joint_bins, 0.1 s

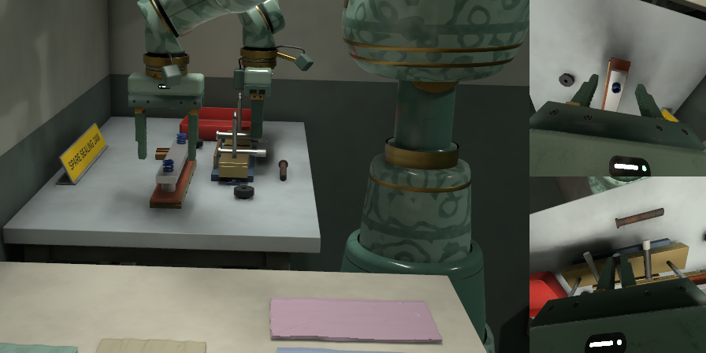R joints 59 25 -113 101 71 -75 112, 291 -100 870, 1 0 -100, -1 100 0, 11. L joints 49 27 -80 80 80 -87 -10, 423 152 888, 0 -1 -100, 100 0 0, 66. Torso joints 508. Base. Camera 249 1390 1202, 2 -96 -27, -100 -2 3

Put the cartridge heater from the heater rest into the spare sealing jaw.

126 127 128 125 127 130 128 1 128 128 128 128 128 128 128 154 128 128 128 128
